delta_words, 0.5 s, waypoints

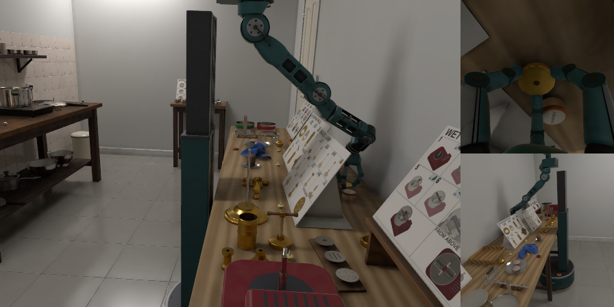R 523 501 1405, 0 100 -1, 48 -1 -88, 48, tips 0 -33 152, 27 15 151, -29 17 152. Base. Camera 535, 1 26 96, 100 -4 0

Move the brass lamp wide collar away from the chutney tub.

R left 1 up 65 near 3 ccw 1 tipright 1 close 15t500526489i471483484m531480482 B500500500
